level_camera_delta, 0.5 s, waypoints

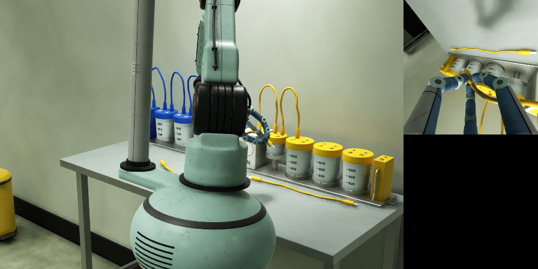R 199 492 1719, 71 71 -5, -7 14 99, 7, tips 0 -12 144, 11 5 145, -10 5 145. Base. Camera 676, 0 27 96, 100 0 0

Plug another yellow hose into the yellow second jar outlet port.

R592456500528502527509t500520488i471485478m528485478 B500500500
